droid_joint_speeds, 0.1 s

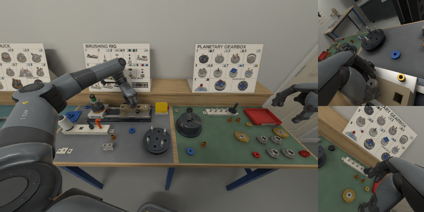R joints 83 117 -68 130 99 -58 28, 500 -340 1144, 0 0 -100, 99 17 0, 62, tips 17 7 124, 27 86 125, 6 86 125, -13 40 67. L joints 69 68 -64 69 128 -93 -97, 577 329 956, 0 0 -100, 39 92 0, 21, tips 17 -28 123, 25 -65 124, 6 -66 124, -13 -42 57. Torso joints 639. Base. Head 15 42. Camera 131 22 1401, 72 19 -67, 26 -97 0

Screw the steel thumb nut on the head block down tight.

[0.00, 0.02, 0.00, 0.03, -0.01, 0.01, 0.02, 0.35, 0.000, 0.000, 0.000, 0.000, 0.000, 0.000, 0.000, 0.000, 0.000, 0.000, 0.000, 0.000, -0.35, 0.74, 0.11, 0.97, 0.10, 1.36, 1.57, 0.77, 0.001, 0.015, 0.001, 0.000, -0.016, -0.001, 0.000, -0.016, 0.000, 0.000, 0.000, 0.000, 0.005, 0.000, 0.000, 0.00, 0.00, 0.00]
